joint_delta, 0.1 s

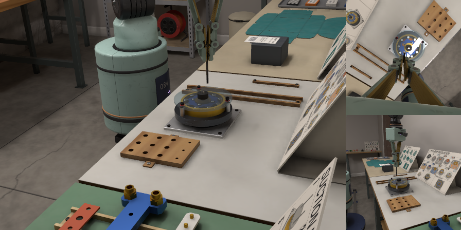R joints 43 20 113 -1 47 17, 494 -439 1008, -1 0 -100, -87 -50 1, 4. Torso joints 11. Base. Camera 934 -1580 1413, -39 81 -43, 91 41 -6

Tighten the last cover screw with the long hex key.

R499505492502499290496 B500500500
